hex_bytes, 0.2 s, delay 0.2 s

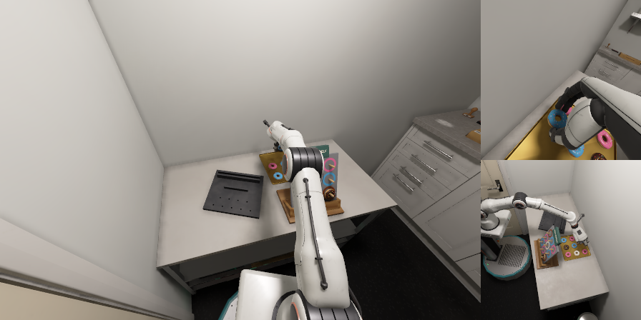R 267 756 881, -10 96 26, 88 -3 48, 49, tips 22 32 176, 34 100 178, 9 103 178, -14 58 89, -30 56 81. Base. Head 8 45. Camera 848, 0 70 71, 100 0 0

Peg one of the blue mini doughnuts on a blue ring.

75C7A25B583C8C66F5AC5800800800800800800800800800800800800800800800800800800800800
